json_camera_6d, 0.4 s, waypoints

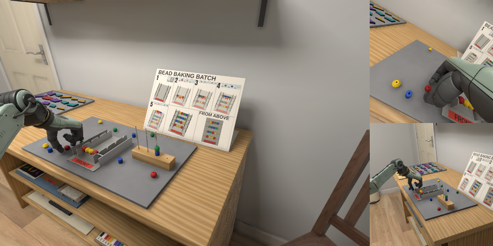R -454 86 744, -16 85 51, 46 -39 80, 16, tips 20 31 148, 20 80 150, 8 52 89, -13 48 79. Base. Camera 1208, 1 -89 -45
{"arm": {"position": [-0.454, 0.086, 0.744], "rotation": [-0.875, -0.361, 0.321, 0.455, -0.394, 0.798], "gripper": 0.016, "thumb": [0.020, 0.031, 0.148], "index": [0.020, 0.080, 0.150], "middle": [0.008, 0.052, 0.089], "ring": [-0.013, 0.048, 0.079]}, "base": [0.000, 0.000, 0.000]}

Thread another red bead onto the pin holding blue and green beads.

{"arm": {"position": [-0.454, 0.089, 0.746], "rotation": [-0.875, -0.363, 0.321, 0.456, -0.395, 0.797], "gripper": 0.008, "thumb": [0.019, 0.036, 0.148], "index": [0.021, 0.071, 0.150], "middle": [0.008, 0.052, 0.089], "ring": [-0.013, 0.048, 0.080]}, "base": [0.000, 0.000, 0.000]}
